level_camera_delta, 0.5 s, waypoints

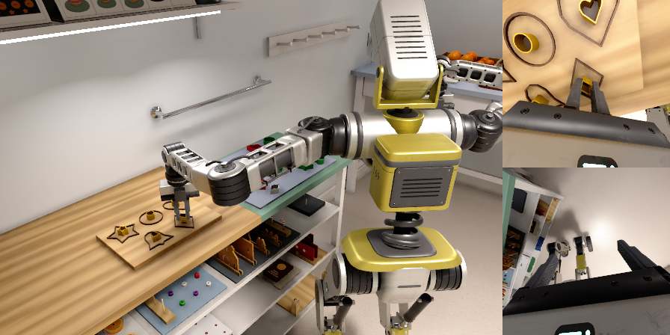R 594 521 1258, 0 100 0, 100 0 3, 110. L -227 681 991, 0 100 0, 98 0 21, 18. Base. Camera 722, -1 47 88, 100 3 0

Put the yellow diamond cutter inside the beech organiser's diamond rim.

R500500500 L500505500500501500494 B500500500
